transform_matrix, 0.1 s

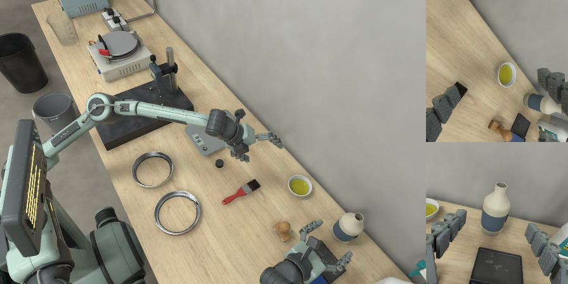R 766 -460 1032, 94 4 -35, 4 -100 0, 94. L 769 -139 1061, 62 -25 -74, 63 -41 66, 116. Camera 344 -497 1823, 32 51 -80, 85 -53 0
right matrix: 0.348 0.040 0.937 0.766 0.010 -0.999 0.039 -0.460 0.937 -0.004 -0.348 1.032; gripper: 0.094
left matrix: 0.473 0.626 0.620 0.769 0.875 -0.414 -0.250 -0.139 0.100 0.661 -0.743 1.061; gripper: 0.116

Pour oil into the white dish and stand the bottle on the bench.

done
